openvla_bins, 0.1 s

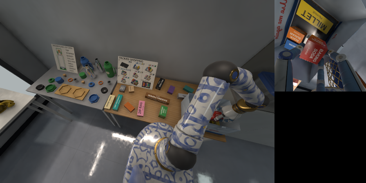R 578 188 652, -1 57 82, -20 80 -57, 43, tips 0 -55 151, 13 10 149, -14 11 148. Base. Camera 847, 0 -57 -83

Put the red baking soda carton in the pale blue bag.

130 135 136 128 130 131 51 128 128 128 128 128 128 128 128 128 128 128 128
